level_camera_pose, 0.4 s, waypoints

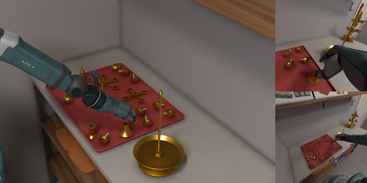R -37 842 1111, 23 85 47, 91 0 -42, 21, tips 15 22 124, 15 72 126, 7 43 74. Base. Camera 930, 0 55 83, 100 0 0
R491710528523585547591500458021t500500500i500500500m500500500 B500500500

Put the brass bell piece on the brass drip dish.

R490712531522585548591500459021
